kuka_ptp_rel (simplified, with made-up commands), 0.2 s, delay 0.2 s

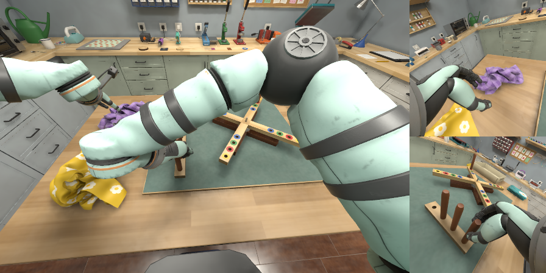R joints 127 14 -94 99 -132 129 -40, 418 55 113, 34 9 -94, 26 -96 0, 24, tips 13 21 105, 20 57 106, 6 58 105. L joints 125 74 -115 107 -137 78 -68, 610 290 164, 39 -22 -90, -50 -86 0, 43, tips 12 -12 105, 20 -67 106, 5 -67 105. Torso joints 197. Base. Head -5 37. Camera 176 -5 456, 68 -7 -73, -8 -100 2

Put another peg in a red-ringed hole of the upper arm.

R: PTP_REL {A1 -0.03, A2 -0.06, A3 -0.02, A4 -0.08, A5 -0.01, A6 -0.03, A7 -0.01}
R: GRIP(0.0)
R: SET_thumb({thumb_x 0.0, thumb_y 2.4, thumb_z 0.0})
R: SET_index({index_x 0.0, index_y -2.2, index_z 0.0})
R: SET_middle({middle_x 0.0, middle_y -3.1, middle_z 0.0})
L: GRIP(42.8)
